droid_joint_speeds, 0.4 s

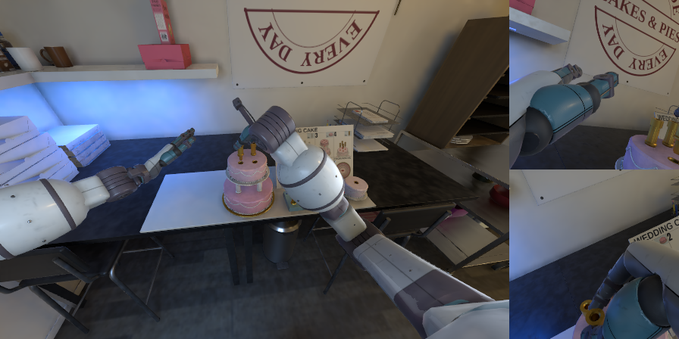R joints 60 28 -23 128 13 -101 98, 733 -154 1170, 55 48 -69, 65 -76 0, 6, tips 21 41 153, 24 78 154, 9 56 79. L joints 97 51 -92 101 33 5 94, 773 16 1098, 5 -87 -48, -87 20 -46, 58, tips 88 -109 107, 46 -181 114, 8 -193 122. Torso joints 493. Base. Head -18 37. Camera 189 -28 1473, 75 -25 -61, -32 -95 0

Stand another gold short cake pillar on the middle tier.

[-0.06, 0.02, -0.06, 0.01, -0.10, 0.05, -0.01, 1.00, 0.000, 0.000, 0.000, 0.000, 0.000, 0.000, 0.000, 0.000, 0.000, 0.00, 0.00, 0.00, 0.00, 0.00, 0.00, 0.00, 0.52, 0.000, 0.000, 0.000, 0.000, 0.000, 0.000, 0.000, 0.000, 0.000, 0.000, 0.000, 0.000, 0.000, 0.00, 0.00]
